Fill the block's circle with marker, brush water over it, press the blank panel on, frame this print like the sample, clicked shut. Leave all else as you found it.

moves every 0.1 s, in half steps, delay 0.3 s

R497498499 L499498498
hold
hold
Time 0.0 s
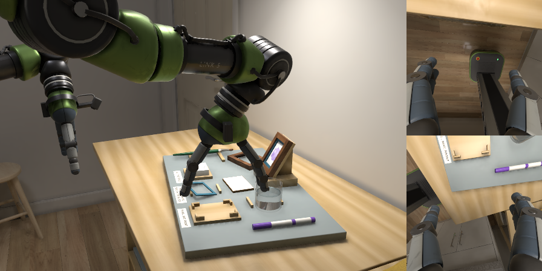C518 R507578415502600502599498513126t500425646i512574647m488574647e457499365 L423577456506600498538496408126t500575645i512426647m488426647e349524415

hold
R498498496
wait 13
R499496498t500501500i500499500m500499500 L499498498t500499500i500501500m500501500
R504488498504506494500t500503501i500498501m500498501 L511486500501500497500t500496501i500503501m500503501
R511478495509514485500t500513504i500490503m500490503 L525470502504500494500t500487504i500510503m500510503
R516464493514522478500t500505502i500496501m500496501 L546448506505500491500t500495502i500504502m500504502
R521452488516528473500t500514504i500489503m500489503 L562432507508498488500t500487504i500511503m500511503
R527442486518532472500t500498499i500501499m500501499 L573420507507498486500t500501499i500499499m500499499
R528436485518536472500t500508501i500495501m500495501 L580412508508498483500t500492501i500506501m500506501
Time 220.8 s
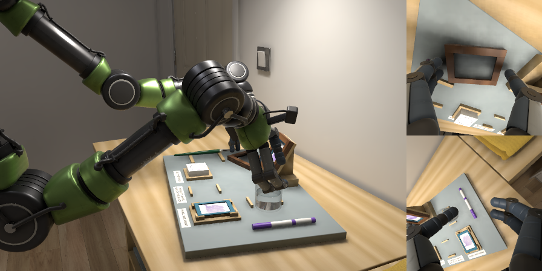C518 R533573415549587511473527408054t500464633i512535635m488535635e426572386 L532604526500600500554500416114t500566646i512435647m488435647e440549513

hold
L497498499
hold
Lt500495500i500504500m500505500
hold
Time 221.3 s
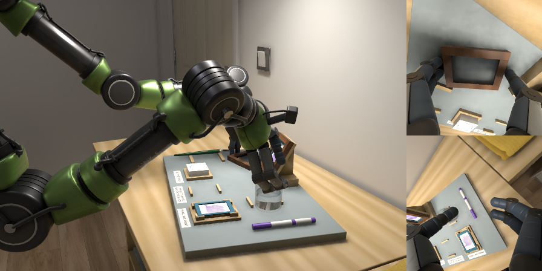C518 R533573415549587511473527408054t500464633i512535635m488535635e426572386 L532606526500600500555500416114t500566646i512435647m488435647e440549513

Lt500495500i500504500m500505500
Lt500495500i500504500m500505500
Lt500495500i500504500m500505500
Lt500499500i500499500m500501500
Lt500483502i500512502m500513502
Lt500464499i500527501m500527501
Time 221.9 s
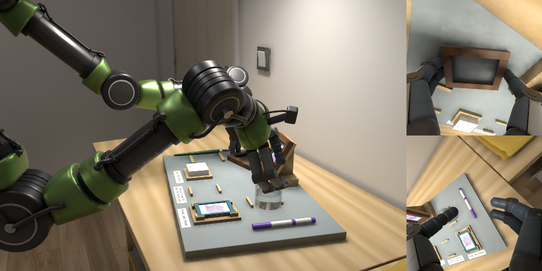C518 R533573415549587511473527408054t500464633i512535635m488535635e426572386 L532606526500600500554500416104t500561646i512440647m488440646e440549513

Lt500451493i500539498m500539498
Lm500539498
Lt500453492i500540497m500541497
hold
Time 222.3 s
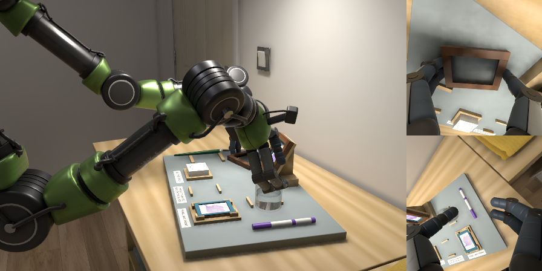C518 R533573415549587511473527408054t500464633i512535635m488535635e426572386 L532606526500600500554500416100t500558646i512441647m488441647e440549513

Lt500453493
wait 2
L497482499
L497464499
L498440495505506496500
L494426487509514491500
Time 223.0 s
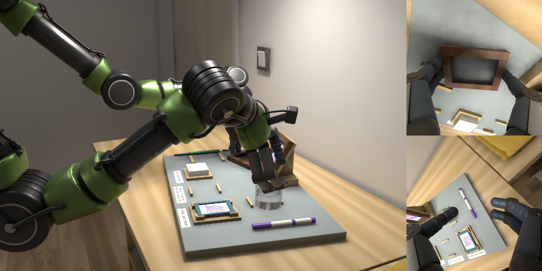C518 R533573415549587511473527408054t500464633i512535635m488535635e426572386 L532606526500600500554500416099t500557645i512441647m488441646e440549513

L491430480516524486500
L488444473520532482500
L486458469524536480500
L486464469525538478500
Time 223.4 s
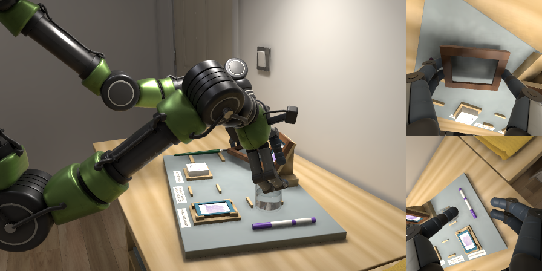C518 R533573415549587511473527408054t500464633i512535635m488535635e426572386 L532599526502600502552501415099t500557645i512441647m488441646e439550513

L486468469523540479500
L484470470523540479500
L484472470523540479500
L484476470525540478500
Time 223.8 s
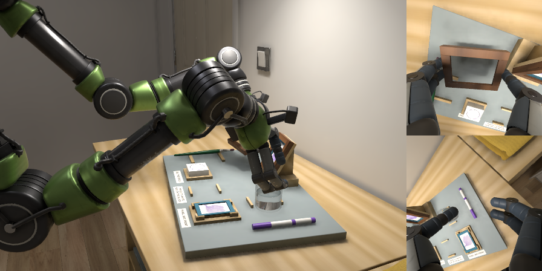C518 R533573415549587511473527408054t500464633i512535635m488535635e426572386 L530591521514598513536507407099t500557645i512441647m488441646e435555508

L486480469526540480500
L487480471524540480500
L487482471524540480500
L485484472524540480500
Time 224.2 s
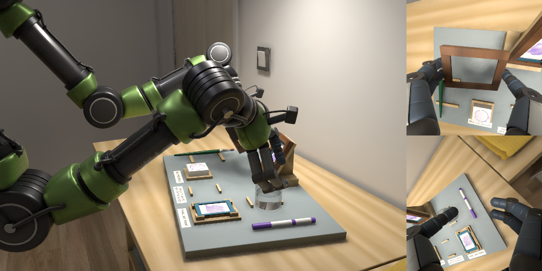C518 R533573415549587511473527408054t500464633i512535635m488535635e426572386 L529586517530593521516517403099t500557645i512441647m488441646e429560504

L485484472524540480500
L485486472524540480500
L485486472522540481500
L486486473522542481500
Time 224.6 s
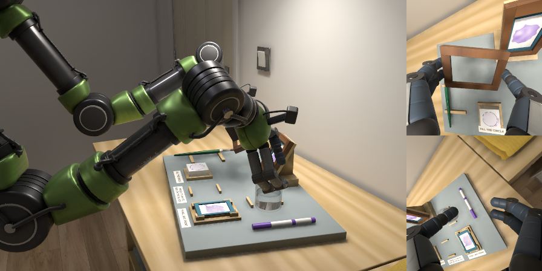C518 R533573415549587511473527408054t500464633i512535635m488535635e426572386 L527583512545586525496530405099t500557645i512441647m488441646e424564501

L488488473523542483500
L488488473525542482500
L488490473525542482500
L486488473525542482500
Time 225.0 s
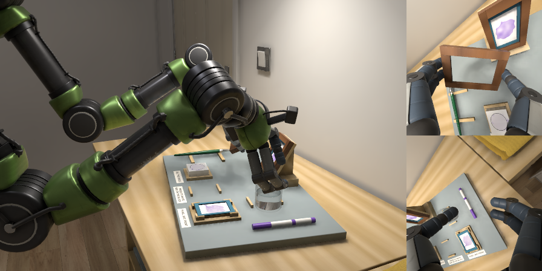C518 R533573415549587511473527408054t500464633i512535635m488535635e426572386 L525581508560577523479543412099t500557645i512441647m488441646e418567498

L486490473523542483500
L486490473523542483500
L486492473523542483500
L488492473523542483500
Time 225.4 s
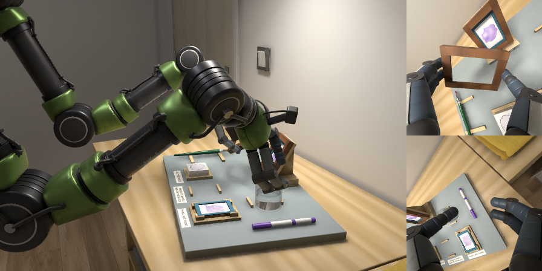C518 R533573415549587511473527408054t500464633i512535635m488535635e426572386 L524579503572567518465557426099t500557645i512441647m488441646e413569497

L489492474524542485500
L489492474524542485500
L487492475524542485500
L487494475524542485500
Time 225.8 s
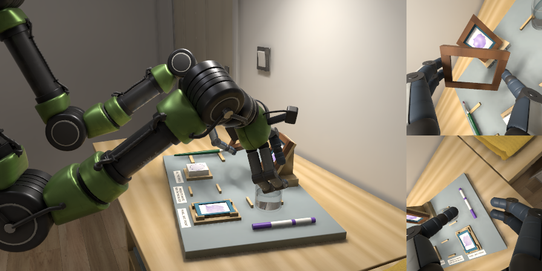C518 R533573415549587511473527408054t500464633i512535635m488535635e426572386 L522578499581558507455570444099t500557645i512441647m488441646e408571496

L489494474524542485500
L489494474525544487500
L489494474525544487500
L489494474525544487500
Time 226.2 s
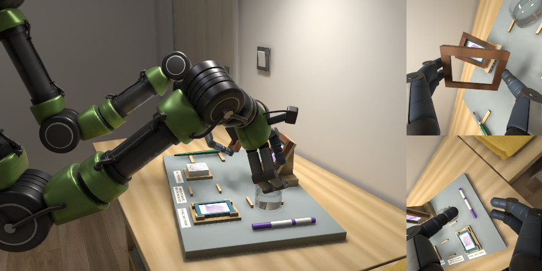C518 R533573415549587511473527408054t500464633i512535635m488535635e426572386 L521577494586551495451580466099t500557645i512441647m488441646e405573495

L489494474525542487500
L489494474525542487500
L489496474525542487500
L489496474525542487500
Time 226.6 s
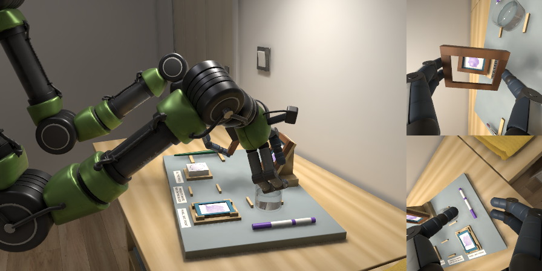C518 R533573415549587511473527408054t500464633i512535635m488535635e426572386 L519576490587546480451587490099t500557645i512441647m488441646e403573495

L490496474526544489500
L490496474526544489500
L491496475526544489500
L491498475526542489500
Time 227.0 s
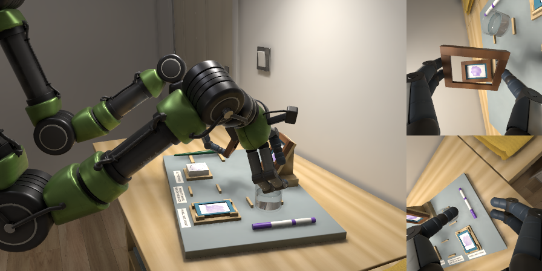C518 R533573415549587511473527408054t500464633i512535635m488535635e426572386 L518575485583543466458590513099t500557645i512441647m488441646e401573494

L490498474526542489500
L490498474526542490500
L490498474526544490500
L490498474526544490500
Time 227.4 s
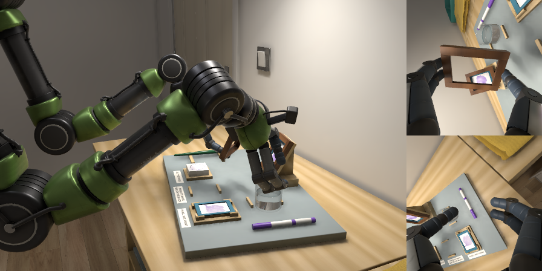C518 R533573415549587511473527408054t500464633i512535635m488535635e426572386 L516575481576544452470589535099t500557645i512441647m488441646e402573494

L490500474526542490500
L490500474527542492500
L491500471527542492500
L491500471527542492500
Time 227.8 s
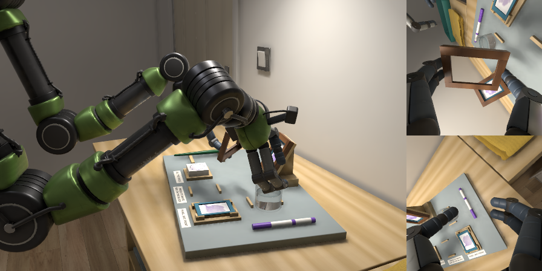C518 R533573415549587511473527408054t500464633i512535635m488535635e426572386 L515575476566548442486584553099t500557645i512441647m488441646e404573494

L491500471527542492500
L490502474527542492500
L490502472527542492500
L490502474529542491500
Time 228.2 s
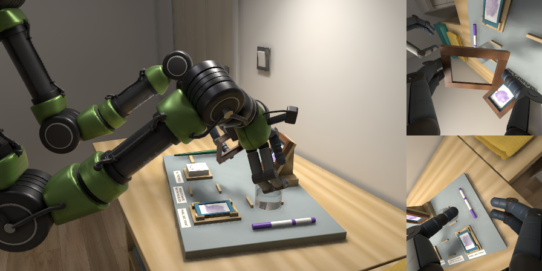C518 R533573415549587511473527408054t500464633i512535635m488535635e426572386 L514575471553555435504575567099t500557645i512441647m488441646e407572493

L491502471529542491500
L491504471530542493500
L491504471528542494500
L491504471528542494500
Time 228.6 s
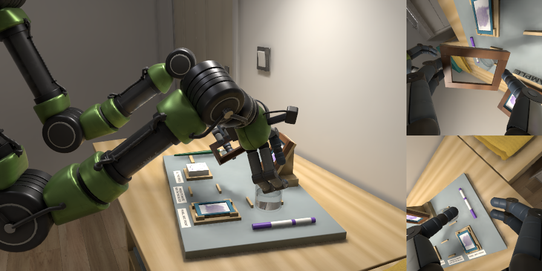C518 R533573415549587511473527408054t500464633i512535635m488535635e426572386 L512576467540563434524563574099t500557645i512441647m488441646e409571492

L491504471530542493500
L491506469531540495500
L491506469531540495500
L491506469531540495500
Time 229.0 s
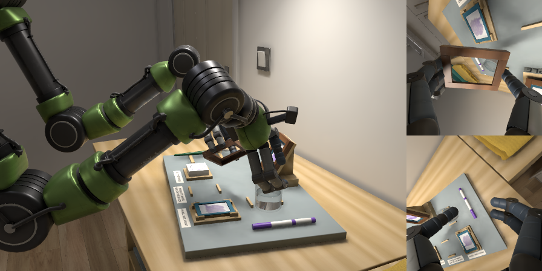C518 R533573415549587511473527408054t500464633i512535635m488535635e426572386 L511577462527572437544549575099t500557645i512441647m488441646e412570490

L491508469531540495500
L489510470531540495500
L488510468531540495500
L489510470531540495500
